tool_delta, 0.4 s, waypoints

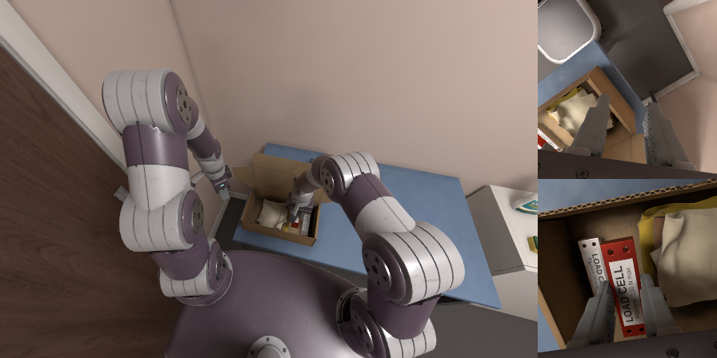R 116 777 358, 0 100 -1, -97 1 24, 30. L -168 636 382, 0 100 0, -51 0 86, 38. Base. Camera 1679, 0 82 57, 100 0 0

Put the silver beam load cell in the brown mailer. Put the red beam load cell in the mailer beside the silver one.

R500502548500500500495 L500500500 B500500500
